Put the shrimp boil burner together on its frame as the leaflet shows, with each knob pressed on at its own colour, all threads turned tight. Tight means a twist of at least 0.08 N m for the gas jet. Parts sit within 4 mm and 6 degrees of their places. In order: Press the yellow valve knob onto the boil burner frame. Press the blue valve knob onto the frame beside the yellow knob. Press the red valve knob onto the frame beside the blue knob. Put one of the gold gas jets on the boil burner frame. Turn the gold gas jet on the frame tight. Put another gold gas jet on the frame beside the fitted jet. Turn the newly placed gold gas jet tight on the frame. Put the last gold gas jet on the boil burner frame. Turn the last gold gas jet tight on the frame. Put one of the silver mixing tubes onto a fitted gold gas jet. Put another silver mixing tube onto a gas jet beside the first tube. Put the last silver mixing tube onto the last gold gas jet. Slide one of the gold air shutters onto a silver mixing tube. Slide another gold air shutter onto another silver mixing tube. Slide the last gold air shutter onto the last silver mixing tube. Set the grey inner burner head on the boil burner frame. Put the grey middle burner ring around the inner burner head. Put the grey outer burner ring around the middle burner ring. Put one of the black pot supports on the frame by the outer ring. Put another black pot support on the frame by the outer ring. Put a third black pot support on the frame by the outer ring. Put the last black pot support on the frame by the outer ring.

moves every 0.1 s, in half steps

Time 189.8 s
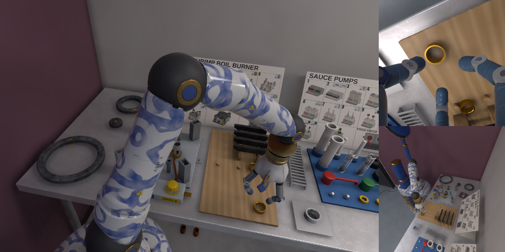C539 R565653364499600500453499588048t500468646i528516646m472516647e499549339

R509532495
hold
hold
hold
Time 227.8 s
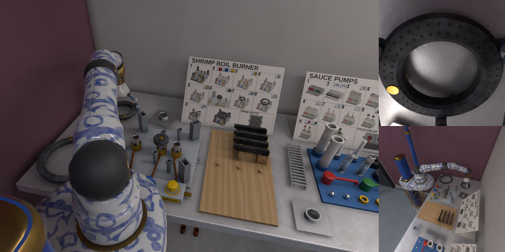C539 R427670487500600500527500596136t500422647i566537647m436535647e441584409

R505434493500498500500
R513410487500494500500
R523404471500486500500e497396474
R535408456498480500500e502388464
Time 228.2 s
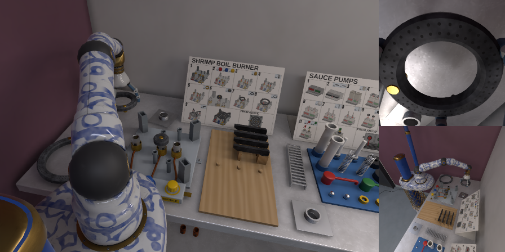C539 R429654484500600501522499598136t500422647i566537647m436535647e440568406

R550424440498474500500t500530504i452474500m548475498
R558440429498470500500
R564458422498468500500
R567470420498466498500t500529504i453474500m547476499
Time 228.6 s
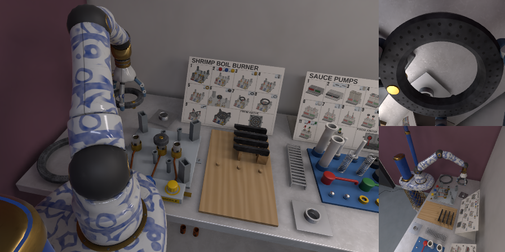C539 R441642470499600501501499600136t500422647i566537647m436536647e445544395

R569482418498464498500t500528504i454474501m546476499
R569488416498462498500
R569492416498462498500t500527504i455475501m545477500
R569496416496462500500
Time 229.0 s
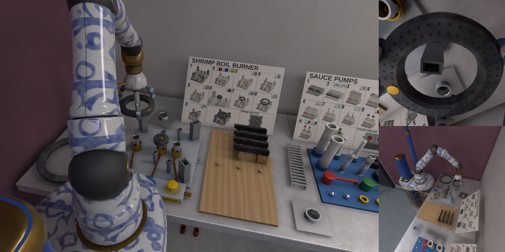C539 R455640452500600501473499596136t500422647i566537647m436536647e453530384

R569496416496464500500
R569496418498466498500i456476502m545478500
R569500416498468498500
R567506418498472500500
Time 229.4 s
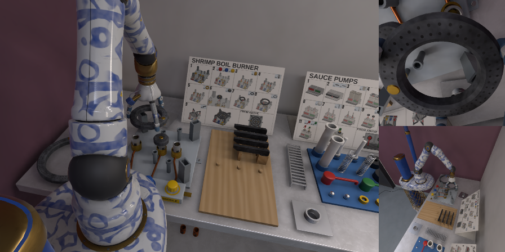C539 R470640434500600501449499586136t500422647i566538647m436536648e462522375

R562520427498478500500i455475502
R553534438498482498500
R532538462498490498500
R512534483
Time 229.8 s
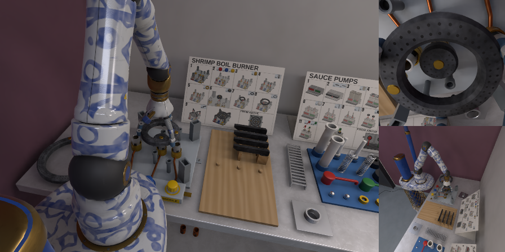C539 R480646422500600500439500579136t500422647i566537647m436536648e468520372

R502518496i454476501m546477499
hold
hold
R502504500500500502500
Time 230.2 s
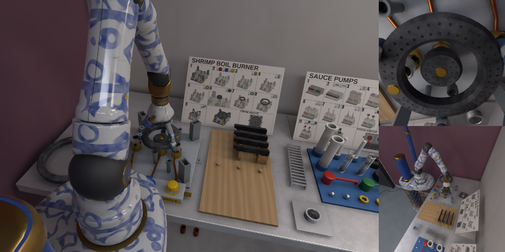C539 R481650421500600500438500579136t500422647i566537647m436536648e468522374

R502512500
R502512500
R500508500
R500508500
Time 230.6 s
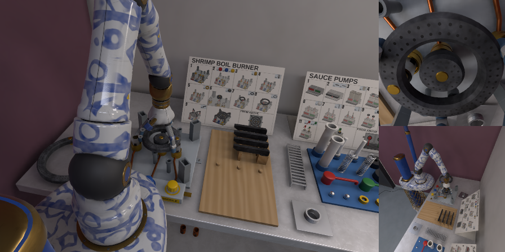C539 R481653421499600500438500579136t500422647i566538647m436536648e470523376

R500510500
R500510498
R500506498
hold
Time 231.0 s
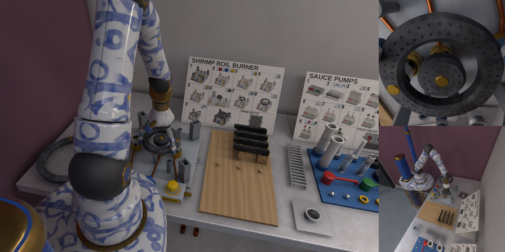C539 R481655421499600501438499579136t500422647i566538647m436536647e470524377

hold
R500496500500500500500
hold
Ri454477502m546478500
hold
R500502500t500516503i472486504m528487503
R500504500t500502501i495497502m505498502
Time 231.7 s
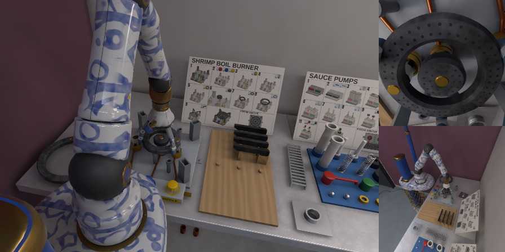C539 R481655421499600501438499579136t500422647i566538647m436536648e470524377

R500504500498500500500t500499500i501500500m499500500
Rt500499500m499500500
R500504500t500499501i501500501m499501501
Rt500498501i501501501m499501501
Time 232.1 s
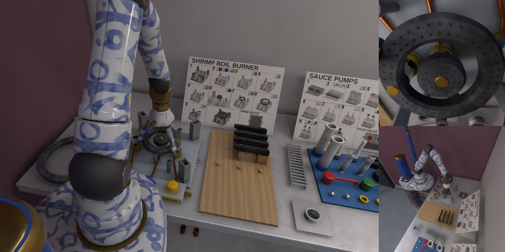C539 R481655421499600500438499579142t500419646i569539647m433538647e470524378

Rt500494498i506504497m493504498
Rt500492496i508505495m492505496
Rt500494496
Rt500498498i502502498m496503497
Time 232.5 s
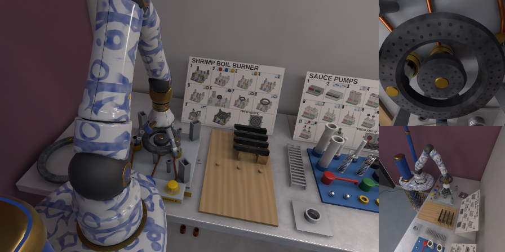C539 R481655421499600500438499579142t500411643i577544643m426542645e470525378

Rt500501500
hold
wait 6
R500496500
R500490500
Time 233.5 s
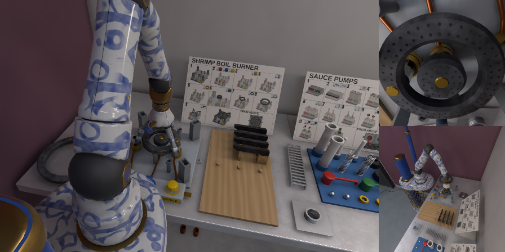C539 R481655421499600500438499579142t500412643i576544643m424544643e470524378

R500480498
R500464498
R500460500
R500476500
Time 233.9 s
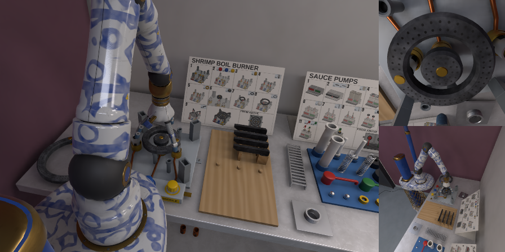C539 R481649421499600501438499579142t500412643i576544643m424544643e469521373

hold
hold
R486480498500498500500t500503501
R463462494500496500500t500508503i495497503m505497503
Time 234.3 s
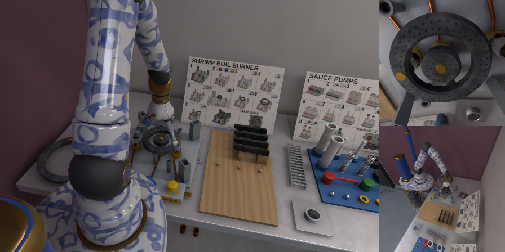C539 R480646421499600500438499578142t500412643i576544643m424544643e468520371

R426460488500494500500t500512503i491495503m509495503
R394472484500490500500i491495503m509495503
R377486482498486500500t500503502i497498503m504498503
R373494480498484500500t500509504i484490506m517491506
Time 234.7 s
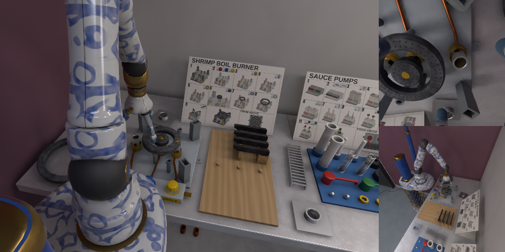C539 R460640418500600500432500574139t500424647i568540646m432539647e460516364

R371498480500482500500t500494500i498498500m502499500
R369500479500480502500t500498498
R371500480498482502500t500504500i496498500m504498500
R373502480498482500500t500523503i476487503m524486503
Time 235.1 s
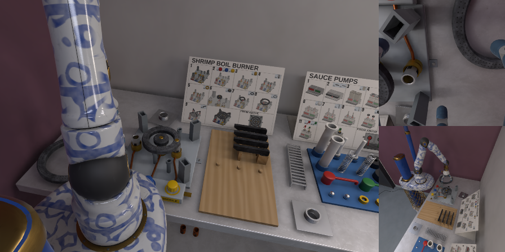C539 R432640413500600500423500564131t500424647i563536648m437536648e451516363

R373510480500482500500t500503500i498499500m501499500
R377522480500484502500t500493498i510506497m490506497
R394548484500486502500t500487497
R414574488500490502500m491505497
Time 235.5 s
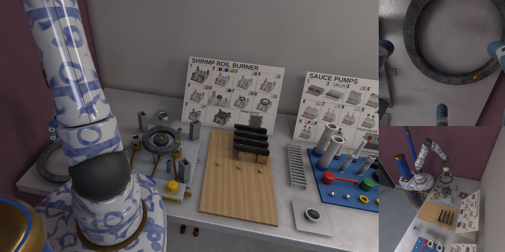C539 R406645409501600500416501555130t500426647i563536648m438536648e439521367

R449576492500494502500
R479560496
R496532500e481518512
R500512502
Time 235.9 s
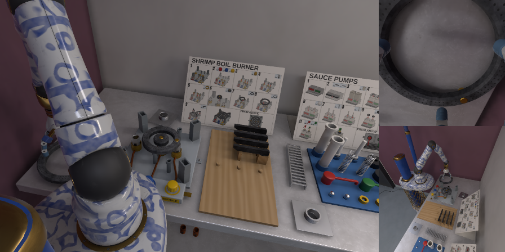C539 R399658408501600499415501552136t500424647i566538647m434538647e430529373

hold
hold
hold
hold
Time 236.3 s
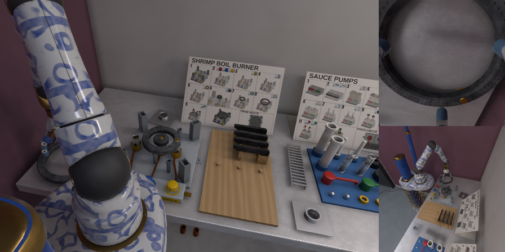C539 R399658408500600500415500552136t500424647i566538647m434538646e430529373

R502514496
R501532492500502500500
R501546492500504500500
R501548494500504502500
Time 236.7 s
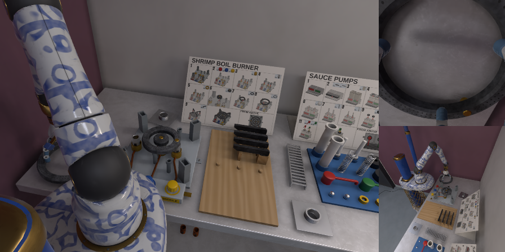C539 R399666407500600500416500554136t500424647i566538647m434538646e427532375

R502538496
R500526498
R500514498
hold
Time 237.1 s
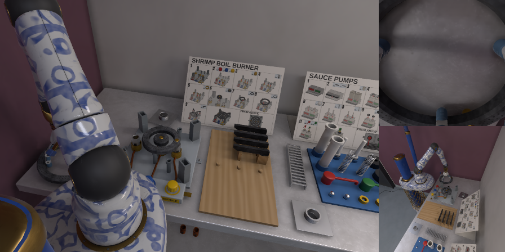C539 R399671406499600500416500554136t500424647i566538647m434538646e425536378

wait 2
Rt500497500i502501500m497501500
Rt500492499i507504499m493504499
Rt500487495i511507495m488507495
Rt500484492i514508492m486508492
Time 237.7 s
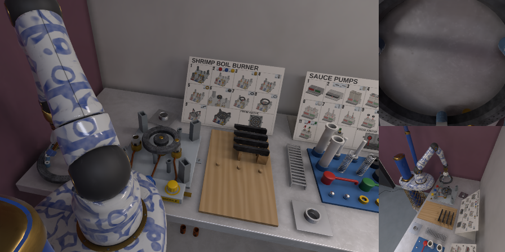C539 R399671406499600500416500554142t500418646i571541646m428541645e425536378

Rt500479487i518510487m484509489
Rt500471478i527516480m475515482
Rt500465472i533520474m470519476
Rt500462468i537522468m466521470
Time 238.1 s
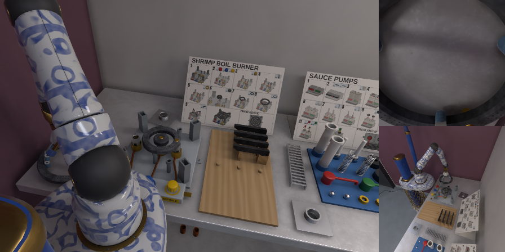C539 R399671407499600500416499554142t500417640i571539646m428539646e425536378

Rt500460468i540525462m463524465
Rt500459467i542528454m459527458
Rt500459467i545530447m457529450
Rt500457465i546531443m454530444
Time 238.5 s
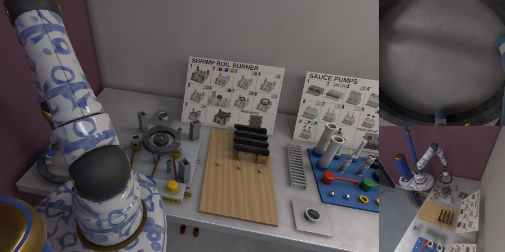C539 R399670407500600500416500554142t500415636i572538648m428539647e425536378

Rt500455464i546531443
R502498500500500500500t500454463i546531442m454530443
R502484500t500453462i546532441m454531442
R500462500t500453461m454531442
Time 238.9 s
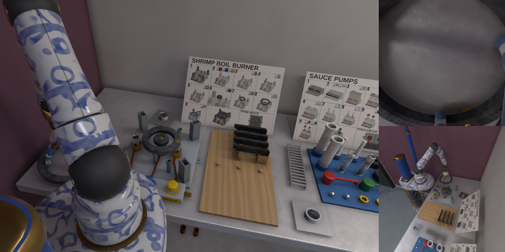C539 R400669406500600500416501554142t500414637i572538648m428539647e425535377

R500430500t500453460
R504406500t500452458
R516396502500494500500t500453459m454532442
R535400506500488500500t500453459
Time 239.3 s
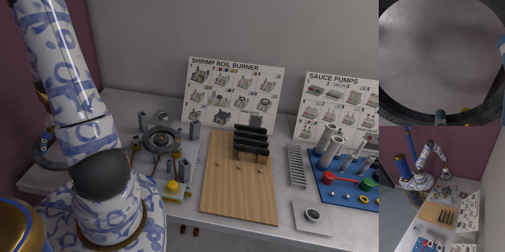C539 R402650407500600500415500552142t500414637i571539648m428539647e433525369

R564420513500480500500t500453459
R588442516500472498500t500453459i546531442m454532442
R603468519500466498500
R607484518500462498500t500453459m454532442
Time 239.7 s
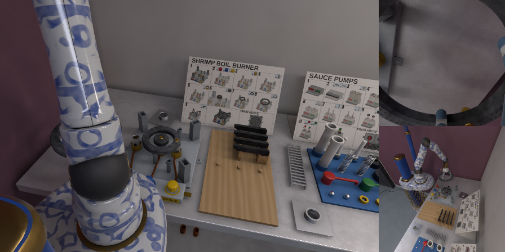C539 R420641410499600501405499532142t500414637i571541647m429540647e447517363

R611492518498460498500
R611494518498460498500t500453460
R611494518500460498500
R611492518500458498500t500454459m453530442
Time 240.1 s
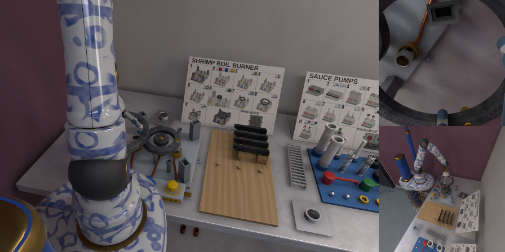C539 R441641414499600500400499505142t500413637i571540648m430542647e458516363

R609492518500460496500t500454459
R611494520500462496500t500454459i547531441
R609496518500466498500t500454459
R609500518500468498500t500454459i547531441m452529442
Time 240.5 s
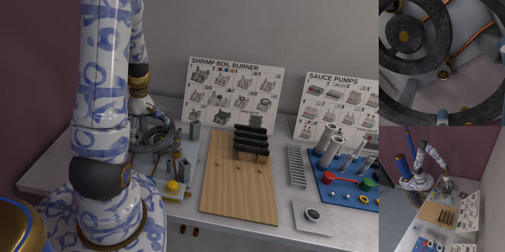C539 R467641418499600500404500472142t500413637i571540648m430542647e468516364

R596516515500476498500t500454459
R580532513500482498500t500454459i547531441e532520531
R547538509t500454459i547531441
R517532504t500454459
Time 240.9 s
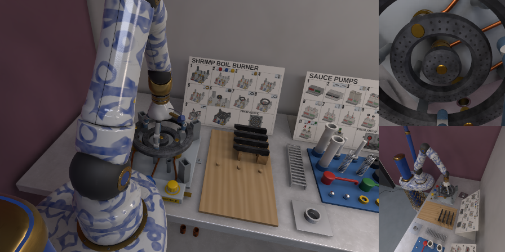C539 R481648421499600500408499460142t500413637i570540648m430542647e476521370

R500518500t500454459
R498502498502500498500t500454459
Rt500454459
Rt500454459m452528442
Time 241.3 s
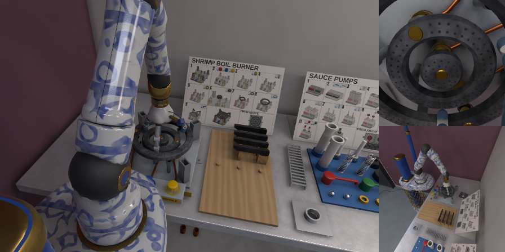C539 R481651421500600501408501460142t500413637i570540648m430542647e476522372

R500494500t500454459m452528442
Rt500454459i547532441
Rt500454459
Rt500454459
Rt500454459
Rt500454459
Rt500454459i548531441
Rt500454459
Rt500454459
Rt500454459
Rt500454459
R498494498498500500500t500454459
R496496498496498498500t500454459
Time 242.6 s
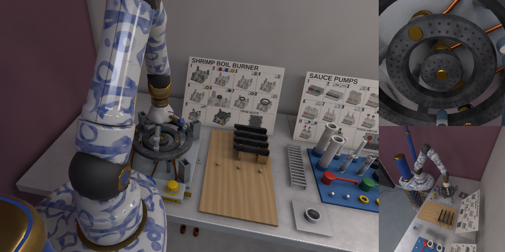C539 R481651421500600500408500461142t500413637i570540648m429541647e476522373

R494500501496498498500t500454459
R496504500t500454459
R500506498t500454459
R500506498t500454459
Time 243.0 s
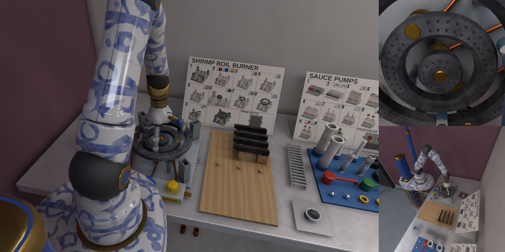C539 R480653421501600498408500460142t500413637i569540648m429541647e476523375

R500508500t500454459
R500506500t500454459
R500502500t500454459
R500502500t500454459
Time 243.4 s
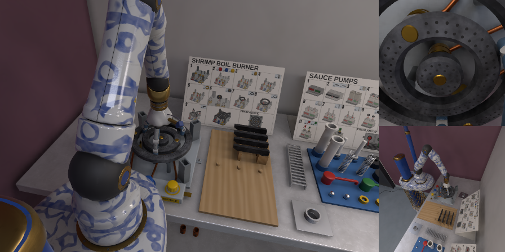C539 R480654421501600499408500460142t500413637i569541648m429541647e476524376

Rt500454459
Rt500454459
Rt500454459
Rt500454459
Rt500454459
Rt500454459
Rt500454459
Rt500454459
Rt500454459i548530441m453528442
Rt500454459
Rt500454459
Rt500454459
Rt500466479i529520476m472518477
Rt500484495i508505495m494504496
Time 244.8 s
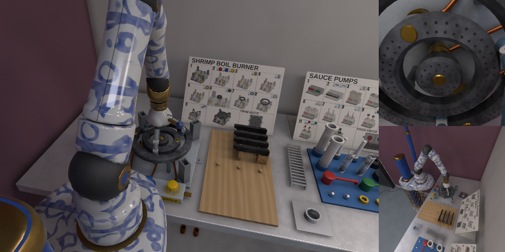C539 R480654420501600500408500460142t500412639i569540649m429540647e477524375

Rt500494502i504502497m498502498
Rt500501504i503502497m499502498
Rt500503504i503503498m499502499
Rt500509506i497499501m504498502
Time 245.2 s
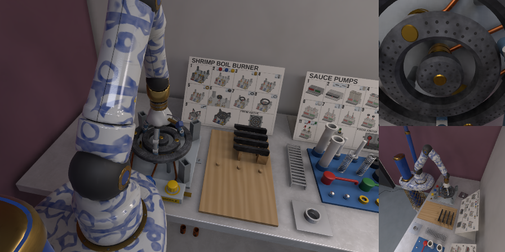C539 R480654421501600499408501460142t500413643i569540647m430541647e476524376

Rt500518507i483490505m518490505
Rt500502501i502501499m499501499
Rm495503498
Ri506503498m494504498
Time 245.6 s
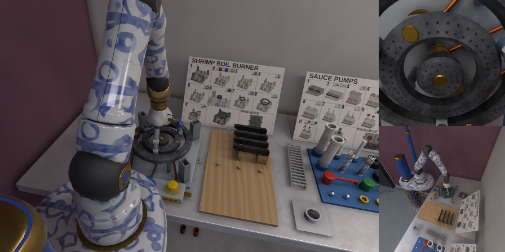C539 R480654421501600498408500460142t500417646i570540647m430540647e476524376

hold
Rm499501499
R500498500
R502494500i504502498
R504486502m498501499
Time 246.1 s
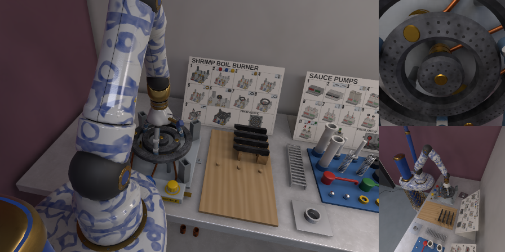C539 R481654421501600498408500460142t500417646i570541647m429541646e476524376

R502466502i504502498
R500454500i504502498m499500500
R500468498
Ri500499500
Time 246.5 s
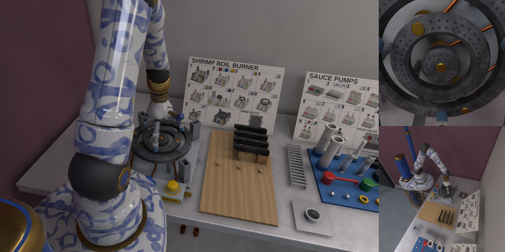C539 R481647421501600499408500460142t500417646i574543645m428542646e476521371

Ri498499501
hold
R504496502500504500500t500505501i496498501m503498501
R519484506500518500500t500511501i492496501m508495501
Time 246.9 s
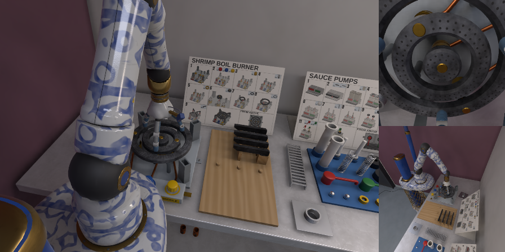C539 R481646421501600498407500462142t500420646i570541646m429541647e476521371

R540474512502536500500t500513500i490494500m510494500
R562476517502566498500t500510500i490494500m510494500
R575486522502592498500t500507500i491494500m509495500
R577494522502602500500t500505500i490494500m510494500
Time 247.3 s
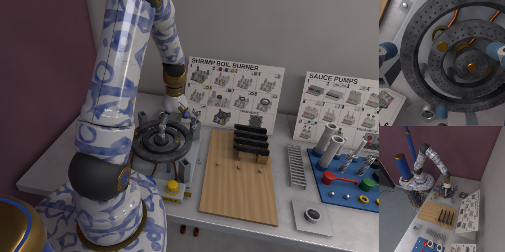C539 R495642425501600499401501516117t500433647i558533647m442533647e477521371

R573496520502604500500t500504500i490494500m510495500
R567498519502604498500t500505500i490495500m509495500
R562500517502604498500t500507500i490495500m510494500
R560500517502604498500t500508500i490494500m510494500
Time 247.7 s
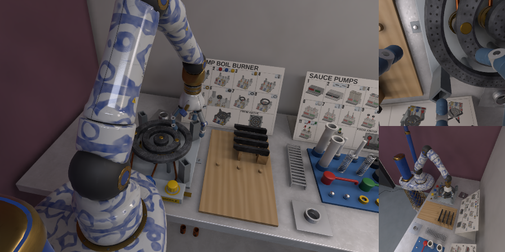C539 R509642429500600499440501580094t500440647i546527647m454526647e479524375

R558498516504604500500t500508500i490494500m510494500
R556500516504604500500t500508500i490494500m510494500e497520528
R554500514502604500500t500509500i490494500m510494500
R552500516502604500500t500508500i490494500m510494500
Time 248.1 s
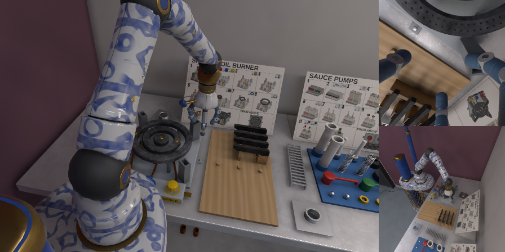C539 R521642433500600500514500599069t500451647i534519647m466520647e480529382

R554500514502604498500t500510500i495497500m505497500
R554500514502604500500t500512500i496498500m504498500
R552500514502604500500t500512500
R554500514504604500500t500504499i492496498m508496498
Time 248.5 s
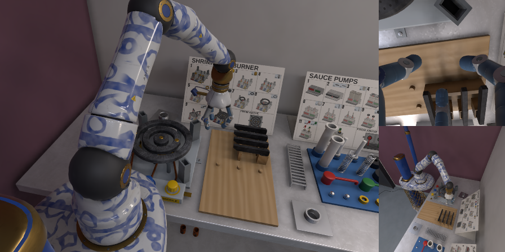C539 R532642436500600501579500561052t500464647i529517647m471517647e481535388

R554498514504604500500t500512496i482490493m518489493
R554498514502604500500t500503499i498499499m503498499
R554500516502604500500t500501501i506503502m494503502
R556500516504606500500
